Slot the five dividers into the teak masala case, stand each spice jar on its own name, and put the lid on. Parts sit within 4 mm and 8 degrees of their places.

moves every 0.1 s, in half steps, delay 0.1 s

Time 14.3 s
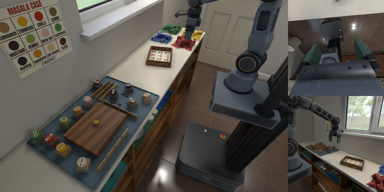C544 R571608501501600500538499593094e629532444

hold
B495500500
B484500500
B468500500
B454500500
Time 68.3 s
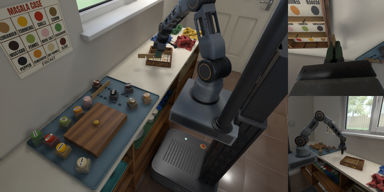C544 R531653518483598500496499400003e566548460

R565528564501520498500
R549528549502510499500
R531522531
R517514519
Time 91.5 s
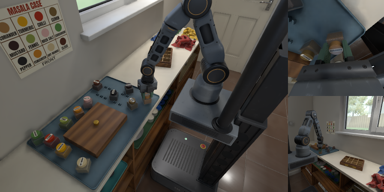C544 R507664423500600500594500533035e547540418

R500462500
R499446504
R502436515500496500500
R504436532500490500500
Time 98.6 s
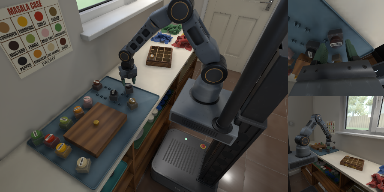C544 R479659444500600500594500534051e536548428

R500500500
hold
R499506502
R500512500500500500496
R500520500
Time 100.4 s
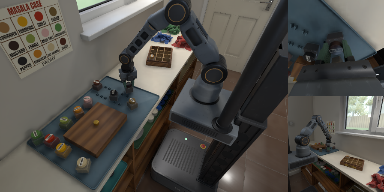C544 R479662444500600500594500534035e534550428

R508434515500494500500
R519436530500488500500
R534446557500478500500
R550460580500470500500
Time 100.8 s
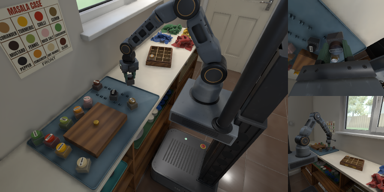C544 R483648450500600500591500542035e544543428

R562476600501464498500
R569486612501460498500
R571492617501456498500
R573496618502456501500
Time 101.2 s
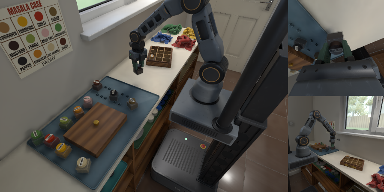C544 R495644469500600499578500563035e550541434

R571498617502456501500
R571500617502456499500
R573502620502456499500
R573506620500456500500
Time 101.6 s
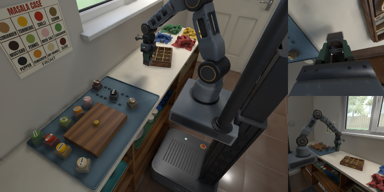C544 R512643496500600500550500586035e557542445

R571510617500458500500
R569514612502460499500
R560516598502466499500
R549516580502474499500
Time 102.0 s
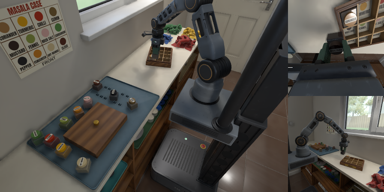C544 R526646519500600499524501597035e560548458

R533514555502484501500
R518510532500492500500
R507506512500496500500
R501502504
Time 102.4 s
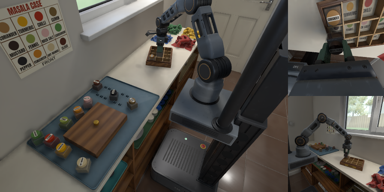C544 R531648527500600499517501599035e561551462

hold
hold
R500508500
R500516500
R500526500
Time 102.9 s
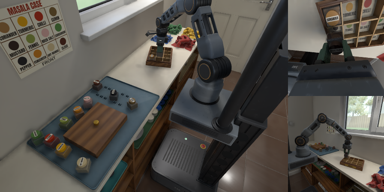C544 R531649527500600500516500599035e561552463

R498534499502502501500
R498538499
R500536500
R500538500
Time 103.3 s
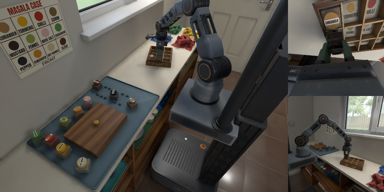C544 R531655527500600500517500599035e560554465

R500538500
R500530500
R500518500
R500510500
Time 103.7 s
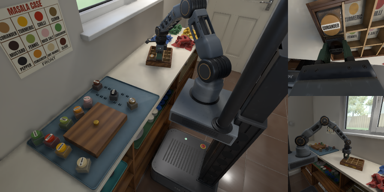C544 R531663527500600500517500599035e558558468

R500504500500500500510
R500500500500500500508
hold
hold
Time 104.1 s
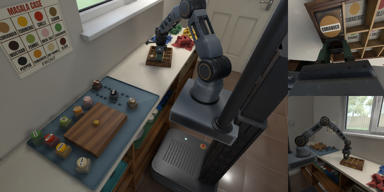C544 R531664527500600500517500599037e558558469

hold
hold
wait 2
R500494500
R500486500
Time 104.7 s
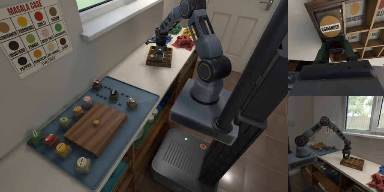C544 R531664527500600500517500599043e558558469

R499474498
R493464494
R479460478500502500500
R462464458499504502500
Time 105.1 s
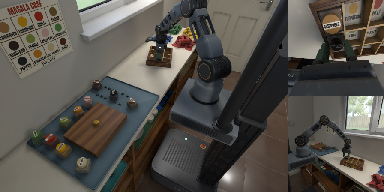C544 R530659526500600501517499599043e559556466

R441472436499508502500
R425482419499510502503
R411488407499510502500
R407490402501512504500
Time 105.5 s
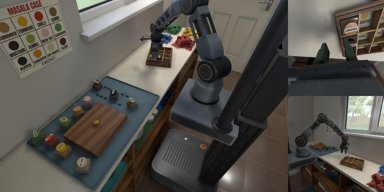C544 R519653514499600501522500598043e556550458

R407492400501512504500
R407494400499512504503
R407496400499512502500
R407498402499512502500
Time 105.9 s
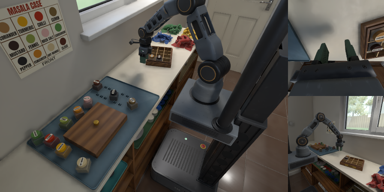C544 R500651494497600502530499595048e549547448

R405500401501512504500
R405500399501512504503
R405500399499512504500
R405500399499512504500
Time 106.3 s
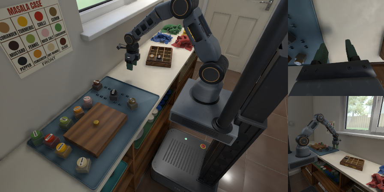C544 R478651470495600503539499592051e538549437

R407502402499512504500
R405502401501510504500
R405504401501510502500
R405506399501512502500
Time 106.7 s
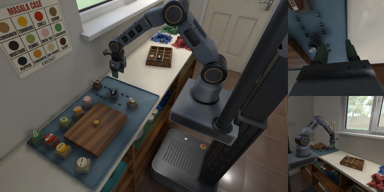C544 R458651450493600505547499588051e528555428

R407508400501512504500
R409510402501512504500
R410514405501510502500
R415516410499510502500
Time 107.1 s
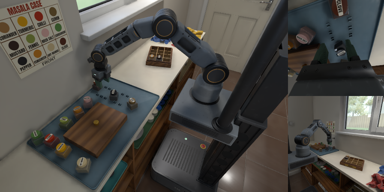C544 R441652432492599506554499584051e520563421

R429520426499508502500
R446522446
R466522466501502502500
R481516480
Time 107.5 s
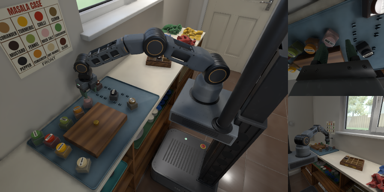C544 R425657415491599507558499581051e510582413

R491508493
hold
hold
hold
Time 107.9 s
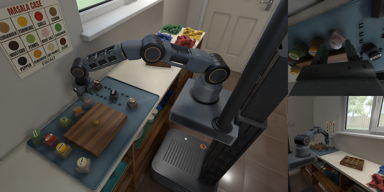C544 R423659413491599508559499581051e509584412

hold
R500506500
R500512500500500500497
R500520500
R500524500
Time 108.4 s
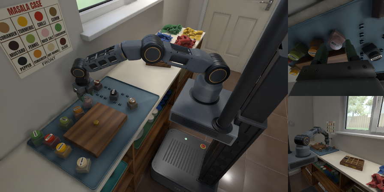C544 R424660413491599508559499581051e509585412

R502522501499500502494
R502516501
R499508502
R499506502501500498481
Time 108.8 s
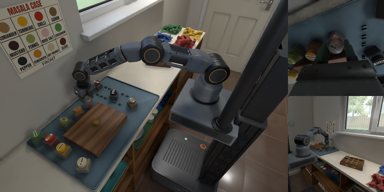C544 R424664413490599508559500581045e509586412

hold
hold
hold
R500498500
R500490500
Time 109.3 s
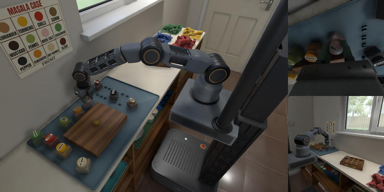C544 R424665413490599508559499581035e508587412

R500478500
R500460500
R502444501
R511434511498498499500
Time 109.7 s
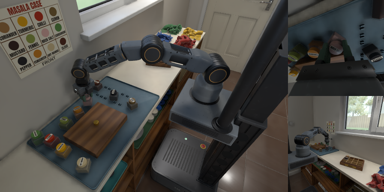C544 R423659413490599508559499581035e509585412

R522436527498494499500
R540448552500488500500
R555464571500482500500
R569478589500476500500
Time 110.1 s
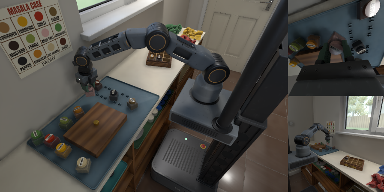C544 R429647421490599507553500585035e514573415

R578488600500474500500
R583492606500474500500
R583490606501474498500
R583492606501474498500
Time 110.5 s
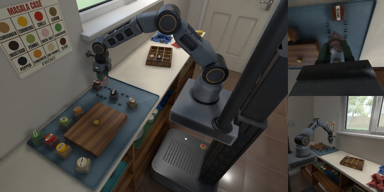C544 R446644442488599504537501593035e525558424

R582494608501472498500
R582496608502472501500
R583496606502474501500
R583498606500474500500
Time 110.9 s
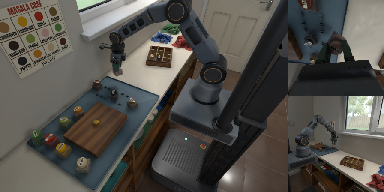C544 R463643464488599502517500598035e535550433

R583498606501472498500
R582500608501472498500
R581498605501474498500
R583500606502474501500
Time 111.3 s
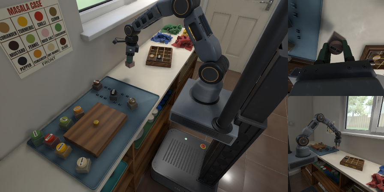C544 R483643488488599499496501600035e545548445

R583500606502472501500
R583500606500472500500
R580500607501472498500
R582504608502472499500
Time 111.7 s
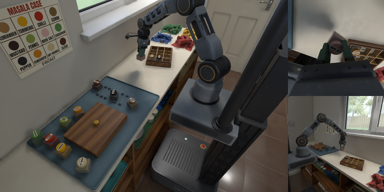C544 R498643508488599497478501598035e550549452

R583506606502474501500
R583506606500474500500
R583506606501472498500
R581508605502474499500
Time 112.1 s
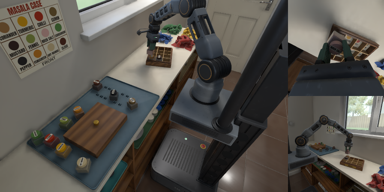C544 R516644530489599494460501591035e556555464

R578510600502476501500
R567510587500480500500
R555512571500484500500
R535510547502490501500
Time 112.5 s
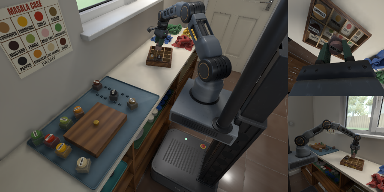C544 R533647551490599492444501583035e563569479

R520508526502494501500
R508504510
hold
hold
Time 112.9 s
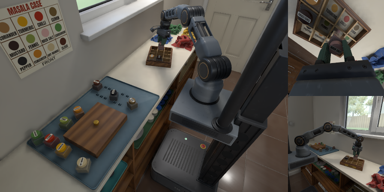C544 R535648555490599493442500581035e564573481

hold
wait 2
R500506500
R500514500
R500526500500502500500
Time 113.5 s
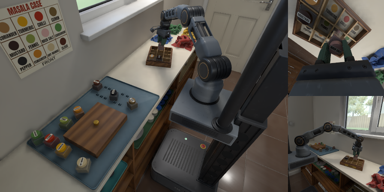C544 R535649555490599493442500581035e564573481

R500534500
R500538500
R500538500
R500538500
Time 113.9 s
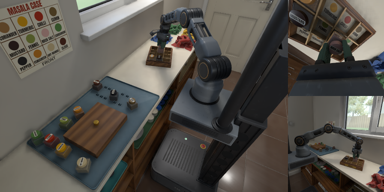C544 R535657555490599493443500582035e563576483

R500538500
R500530500
R500518500
R500508500
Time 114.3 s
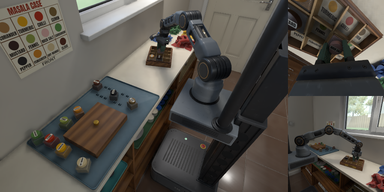C544 R535663555490599493443500582035e563579484

R500504500500500500510
R500502500500500500508
hold
hold
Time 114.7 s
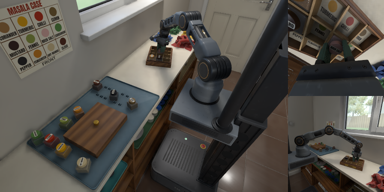C544 R535664555490599493443500582036e563580484

hold
hold
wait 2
R500492500
R498484499
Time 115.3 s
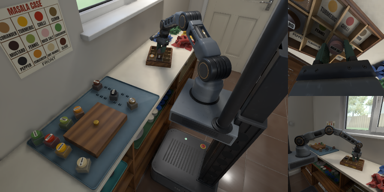C544 R535664555490599493443500582043e563580484

R499474498
R496466493
R487462478500504500500
R476462460500506500500
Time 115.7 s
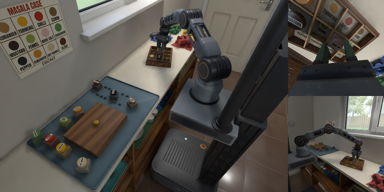C544 R535658554490599493443500582043e563577483

R460470435502510499500
R447480415501514496503
R439488398501516496500
R435490391501518498504
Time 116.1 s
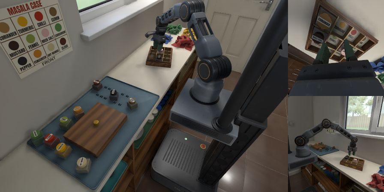C544 R524652536491600496451500587046e558561471

R433492388501518498500
R431494388501518498500
R431498388499518496500
R431498388499518496500
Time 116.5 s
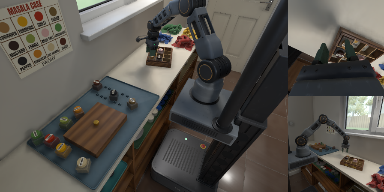C544 R511651515492600498462499592047e555553461

R431500388501518498500
R433500388501518498503
R433500388499518498500
R431500388499518496504
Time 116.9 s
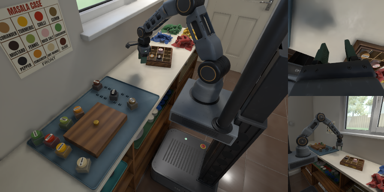C544 R496651489495600500476499597047e548547446

R431502388499518496500
R431504388499518498500
R431506388499518498500
R431506388499518498500
